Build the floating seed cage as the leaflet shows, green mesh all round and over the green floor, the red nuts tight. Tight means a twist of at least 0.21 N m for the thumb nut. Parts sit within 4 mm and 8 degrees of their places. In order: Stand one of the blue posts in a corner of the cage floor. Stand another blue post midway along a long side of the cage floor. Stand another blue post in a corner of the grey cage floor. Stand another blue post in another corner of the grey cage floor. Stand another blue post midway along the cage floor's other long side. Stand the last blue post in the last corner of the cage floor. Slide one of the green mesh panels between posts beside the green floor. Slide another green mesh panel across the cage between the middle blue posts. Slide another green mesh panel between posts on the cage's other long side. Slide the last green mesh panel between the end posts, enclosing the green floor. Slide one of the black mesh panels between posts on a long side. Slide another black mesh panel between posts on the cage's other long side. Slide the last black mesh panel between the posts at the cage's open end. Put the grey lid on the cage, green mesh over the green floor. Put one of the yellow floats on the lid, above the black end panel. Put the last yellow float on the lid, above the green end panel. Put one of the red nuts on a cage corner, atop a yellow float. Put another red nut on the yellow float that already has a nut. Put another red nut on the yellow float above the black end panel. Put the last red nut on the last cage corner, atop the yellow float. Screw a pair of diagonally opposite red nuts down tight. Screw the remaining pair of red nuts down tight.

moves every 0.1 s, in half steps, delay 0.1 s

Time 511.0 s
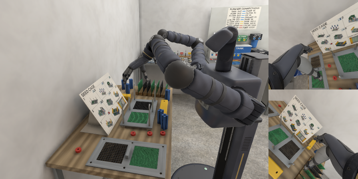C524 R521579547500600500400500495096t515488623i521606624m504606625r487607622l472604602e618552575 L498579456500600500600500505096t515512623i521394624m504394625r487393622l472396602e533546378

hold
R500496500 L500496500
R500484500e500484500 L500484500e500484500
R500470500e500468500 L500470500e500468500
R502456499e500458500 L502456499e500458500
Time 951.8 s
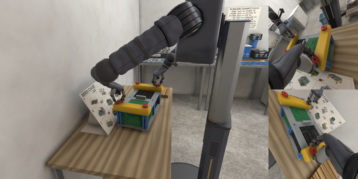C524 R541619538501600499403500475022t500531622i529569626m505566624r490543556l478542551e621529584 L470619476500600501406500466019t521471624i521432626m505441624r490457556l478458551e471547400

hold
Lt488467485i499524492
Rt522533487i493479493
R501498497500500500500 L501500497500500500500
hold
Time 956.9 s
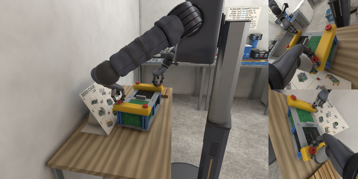C524 R541619539500600500408500461020t510529623i525563625m507564625r490542557l478541552e619527585 L470619476500600501412500452017t529469623i522433625m505440624r490458556l478458551e472548396

Rt515536483i495479491m497478489r500501499
hold
R503498496500500500500 L503498496500500500500
hold
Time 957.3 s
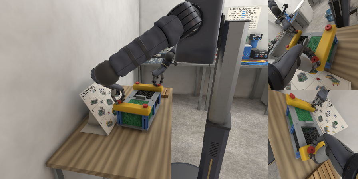C524 R540619540500600500408500461021t513527624i523564625m511563625r490542556l478542551e619527585 L470619476500600501412501452017t529469623i522433625m505440624r490458556l478458551e472548396

Rt515538483i497480492m494479489
hold
hold
Rt515537482i498478491m503487493
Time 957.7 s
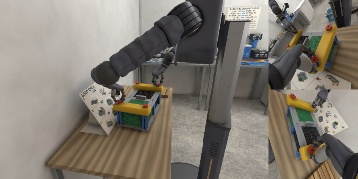C524 R540619540500600500408500461017t514528624i523565625m502556623r490543556l478542551e619526585 L470619476500600501413501451018t528469623i522433625m505439624r490458556l478458551e472548396

Ri497476491m504493497
hold
Rt508525491i496483494m501494497 Lt487475490i499513496m501508496
R505500488499498498500t501506499i498496499m499498499 L504500495t496494499i500503499m500502499
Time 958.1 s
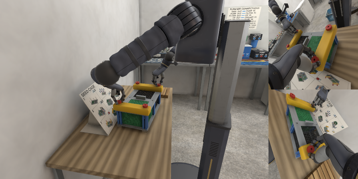C524 R540619541500600500408500461017t517529623i526566626m505557623r490543556l478542551e619526585 L470619476500600501413501451018t528469623i522433625m505439624r490458556l478458551e472548396

R504502487499496498500t499499500i499501500m499500499 L504502495498500501500t500501500i500499500m500499500
R505502488499494498500t500498500i499502500m499501500 L506502495498496501500t499502500i500498500m500497500
R506502490500486500500t501497500i500503500m499503500 L503502494500488500500t499503500i500497500m500496500
R506502490499470498500t501495500i500505500m499507501r500500501l500500501 L502502495500470500500t498506500i500494500m500494500r500500501l500500501
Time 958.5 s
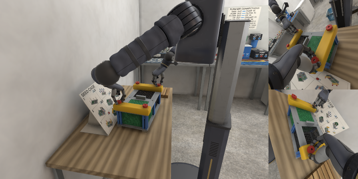C524 R540619541500600500410500457021t515526624i525568626m503558623r490543556l478542551e619526585 L470619475500600500414500449023t529472624i522432625m505437624r490458556l478458551e472548395

R503502489499456498500t500494500i499508499m501514501r500500503l500498504 L501502497500458500500t492509501i501491501m501491501r500500503l500502504
R502502487499450498500m502517502r500499503l500499503 L500502496500452500500t490509501i501491501r500501504l500501503
R502502495500448500500i498506500m504514502r500498507l501498505 L498502496501448502500t488507501i502492501m501496501r500502507l501502505
R500500500500446500500t499499501i499502501m503503501l500500503 L499502498501446502500t491502500i501494500r500500504l500500503
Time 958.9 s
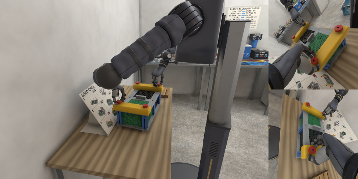C524 R541619539501600500428501431038t516521624i524576625m504573624r490542559l478540554e614524587 L471619475500600500434500425040t520481625i523424626m505428625r490459560l478460554e474549388

R498500501500442500500t499501501i499501501m502502501r500499506l501499505 L499502503500442500500t497498500i501495500r500500503l500500503e511492460
R498500501500434500500t500511498i500495499m500496499r500500502l501500502 L499502503500434500500i500502500r500500502l500500502
R498500501498440501500t502521495i499490498m500491498r500501498l501500499e457510504 L498502501500440500500t501498500i500507500m501499500
R497500499497466499500t502523494i499489498m500489497r500500497 L499502498502466499500i499508500r500500502
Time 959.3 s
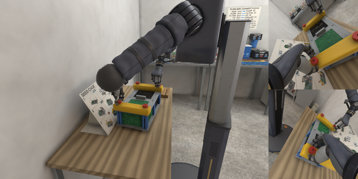C524 R541619539500600500465500406033t515526624i523574625m506573624r490540565l479539559e607525588 L471619475500600499474499404041t515480625i524421626m506428625r490459564l478460558e477548380

Rt499492501i501501501m500502501r500500501l500500501 Lr500500502l501500501
Rt498489502m500505502 Lm500499501
Rt498489501i501504501m500506502 L499500498
Rt499492501m500502501
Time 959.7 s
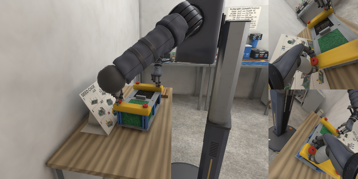C524 R541619539500600499474499403036t515521624i524573625m506573625r490541565l479539559e603526589 L471619475500600500483500402038t515480625i523427626m507427625r490459566l479460559e478548377

Rt500499500
Rt500502500i500499500m500499500
Rt500504499
R501500502t500503500m500498499
hold
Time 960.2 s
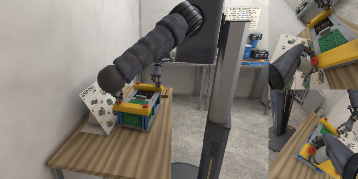C524 R541619539500600499474499403039t515520624i524573625m506574626r490541566l479539559e603526589 L471619475500600500483500402038t515480625i523427626m507427625r490459566l479460559e478548377

hold
Rm500497499
Lm499500501
Rt500503500i500497500m500498499 Lt500497500i500503500m499503500
Rt500506500i500495500m500499500 Lt500495500i500506500m500505500
Ri500495500 Lt500495500m500506500
